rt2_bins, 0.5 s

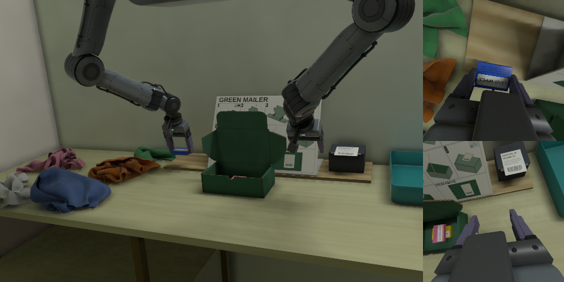R 211 -273 160, 67 0 -75, 1 -100 0, 70. L 338 258 89, 31 2 -95, 5 -100 0, 74. Base. Camera -991 -504 525, 87 41 -26, 41 -91 -8

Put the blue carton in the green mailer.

0 128 128 128 128 128 128 64 40 105 137 128 128 126 61 128 128 128
